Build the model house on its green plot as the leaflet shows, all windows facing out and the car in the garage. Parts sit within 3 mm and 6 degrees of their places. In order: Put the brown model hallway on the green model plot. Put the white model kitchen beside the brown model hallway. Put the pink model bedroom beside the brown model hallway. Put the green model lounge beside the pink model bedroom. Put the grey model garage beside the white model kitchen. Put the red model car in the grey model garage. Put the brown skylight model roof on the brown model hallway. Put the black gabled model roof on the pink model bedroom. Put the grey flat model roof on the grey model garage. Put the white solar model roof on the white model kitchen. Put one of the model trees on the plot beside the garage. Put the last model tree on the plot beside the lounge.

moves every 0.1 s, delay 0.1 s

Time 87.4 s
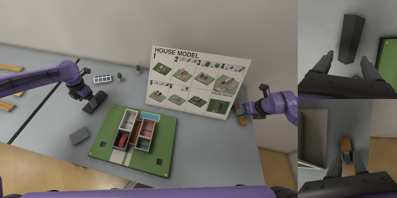C555 R613655337500594535600500499032e630581239 L418649347500600500589500454076e378563280 E499555

hold
hold
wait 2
R499496499
R499491497
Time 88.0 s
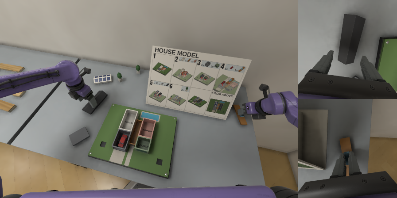C555 R613655337500593536600500499013e630581238 L418649347500600500589500454076e378563280 E499555

R497479492
R495467486
R491456477
R486450469
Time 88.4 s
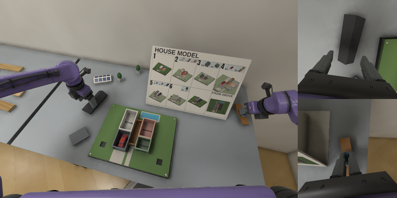C555 R613650335500593536600500499013e630582235 L418649347500600500589500454076e378563280 E499555

R478453463499501499500
R470460461
R460473468499502499500
R452484480499503500500
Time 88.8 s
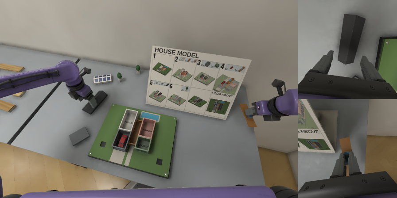C555 R607635325501593536600500498013e628586224 L418649347500600500589500454076e378563281 E499555

R443493498498504500500
R437497513498504500500
R432500519498503500500
R430500519499503500500
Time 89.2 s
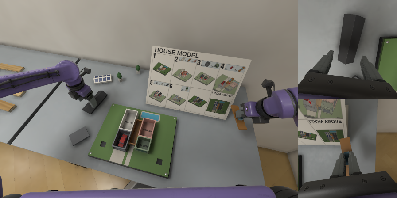C555 R590631322503594535600499494013e629584230 L418649347500600500589500454076e378563281 E499555

R427500513499503501500
R426500507499502502500
R425500500499502503500
R425500495499502503500e473476571
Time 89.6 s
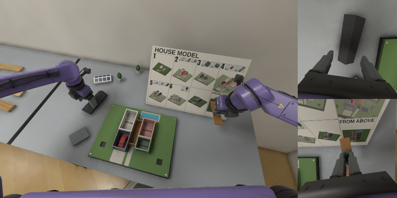C555 R567631327504594533600499490013e629573254 L418649347500600500589500454076e378563280 E499555

R425500488499502503500
R425501482499502503500
R427500476500502504500
R429500472500502504500
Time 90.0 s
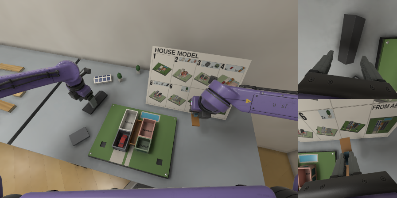C555 R543631324503595532599501488013e619566277 L418649347500600500589500454076e378563280 E499555

R432500467500503503500
R433500465500503502500
R433500467500504501500
R432500472501505499500
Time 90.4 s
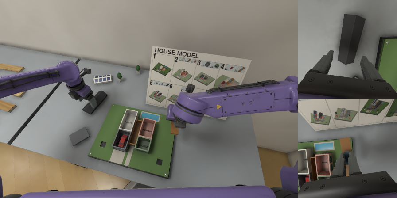C555 R521631315501594533599504485013e602562295 L418649347500600500589500454076e378563281 E499555

R431500483502505498500
R431501492502505497500
R434505501502504498500
R442512506501504498500
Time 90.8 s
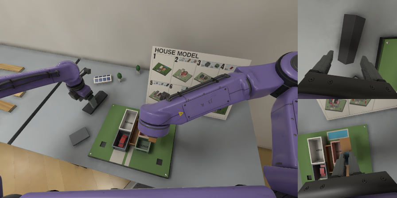C555 R499631308505594534598502479013e576560308 L418649347500600500589500454076e378563281 E499555

R456520508
R471526507
R485524505501501500500
R494520502
